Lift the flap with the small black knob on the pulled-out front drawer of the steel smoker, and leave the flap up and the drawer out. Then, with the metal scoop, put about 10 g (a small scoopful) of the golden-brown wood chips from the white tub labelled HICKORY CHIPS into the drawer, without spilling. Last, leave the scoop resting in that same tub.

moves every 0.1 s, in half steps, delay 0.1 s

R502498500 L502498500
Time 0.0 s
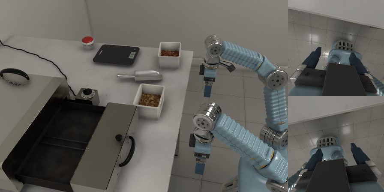C541 R567709495500600500524500597094e636690490 L542709397500600500524500597094e603691364

R502494500 L502494500
R502482500e498486500 L502482500e498486500
R500466498e500468500 L502466498e500468500
R502452498e498456500 L502452498e500456500
R502444500e492456495 L502442500e497456508
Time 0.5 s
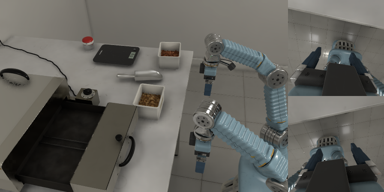C541 R567705495500600500524500597094e636687490 L543706396500600500524500597094e602688364

R502444500e492456495 L500444500e497454508
R502448500e494456497 L500448500e499454506
R502450500e498456500 L502450500e500454502
R502450500e498454500 L502450500e500454500
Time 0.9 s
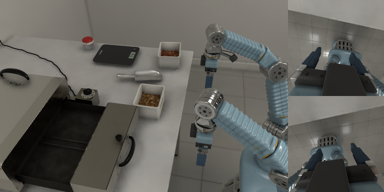C541 R567695495500600500524500597094e635677490 L542695396500600500524500597094e602679365

R502452500e500454500 L502452500e498454498
R502452500e500454500 L502452500e498456498
R502452498e498456500 L502452500e498456500
R502458498e502456502 L502456498e498456496
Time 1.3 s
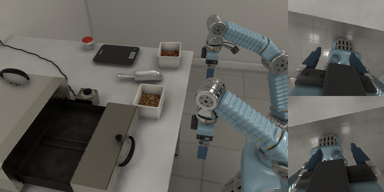C541 R567685495500600500524500597094e635668490 L542685397500600500524500597094e602669365

R502470500e508460505 L502470498e501460490
hold
L502494500
hold
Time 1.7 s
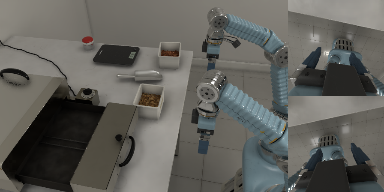C541 R567679495500600500524500597094e636660491 L543679396500600500524500597094e603661363

hold
hold
R495494493502496504460 L490496499501500506461
R489492489505490509460 L478494498503500512500
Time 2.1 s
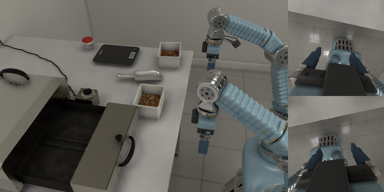C541 R567679495500600500524500597094e636660490 L543679397500600500524500597094e602662363

R478486480509484513460 L458490496504498520500
R470482475512478517460 L442486496505498529500
R463480470514474521460 L430482497507496535500
R463478470514472523460 L428480497508496537500
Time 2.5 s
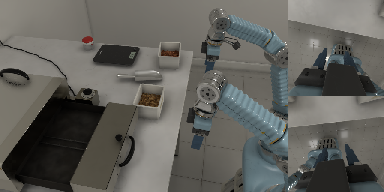C541 R563677492492600505514496599050e636660489 L534678396487599502523501597055e602662363

R461476470514470523465 L426478497508496539500
R461476468516470524500 L426480497506498539500
R461476466516472524500 L426478497506498539500
R461474466516472524500 L426476495508498539500
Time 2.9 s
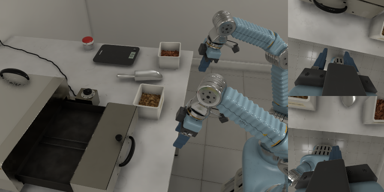C541 R554673485474596512495486599000e637659486 L519675396462592507521501598055e603662362

R461474468516472524500 L426476495508498539500
R459474466514470523500 L426476495508496541500
R461474466514470523500 L428474497508496541500
R461474466516470524500 L428474497508498539500
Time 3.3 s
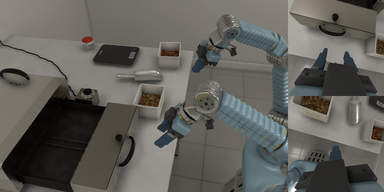C541 R546669478456589515478474594000e637659485 L503671395439579510518501598055e604662360

R461474464516470524500 L428474497508498539500
R461476464514472523500 L428476495508496539500
R459476464514472523500 L432476497508496537500
R455478464514472523500 L436482500507498533500
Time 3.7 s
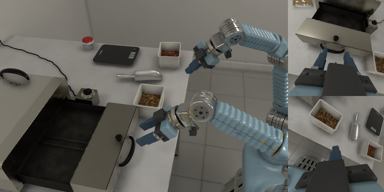C541 R537664471440579513465459584000e638659484 L488666394421559512516501599055e603662359

R449484463516470524500 L441496502504498524500
R445488463514470523500 L449512505503500514500
R442490460514470525500 L455520510501500508500
R442492458514472525500 L463522508
